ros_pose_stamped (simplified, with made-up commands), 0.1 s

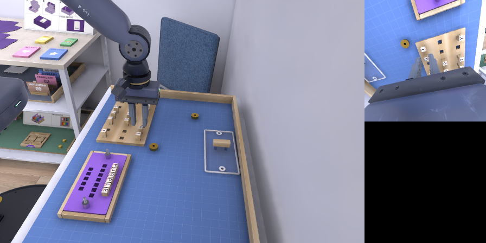R 542 67 76, 0 -1 -100, -100 0 0, 21. Base. Camera 689 -509 518, -4 80 -60, 100 8 5
pose: {position: {x: 0.5420, y: 0.0665, z: 0.0758}, orientation: {x: 0.708, y: -0.706, z: 0.003, w: 0.005}}
gripper: {position: 0.0208}
base: {forward: 0.0000, left: 0.0000, turn_left: 0.000}

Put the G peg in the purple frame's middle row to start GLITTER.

pose: {position: {x: 0.5436, y: 0.0751, z: 0.0689}, orientation: {x: 0.708, y: -0.706, z: 0.002, w: 0.003}}
base: {forward: -0.0002, left: 0.0000, turn_left: 0.000}
